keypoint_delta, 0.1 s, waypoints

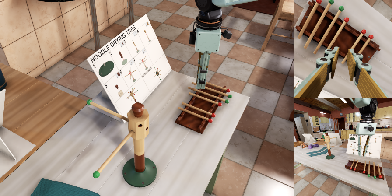R 217 715 885, 1 100 -7, -10 -6 -99, 23. Camera 856, 0 67 74, 100 0 0

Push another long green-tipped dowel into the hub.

R536526525508498508485502513
